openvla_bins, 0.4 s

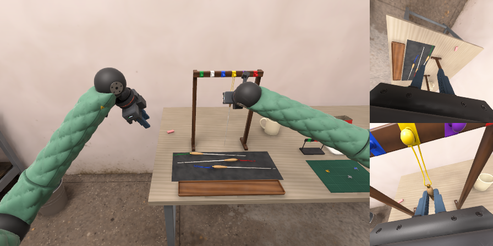R 209 -105 845, -2 -5 100, 100 -1 2, 13. L -147 -8 711, 34 52 78, -19 -78 60, 32. Camera 665, 0 -84 -54

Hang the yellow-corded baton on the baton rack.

128 128 128 128 128 128 75 128 128 128 128 128 128 73
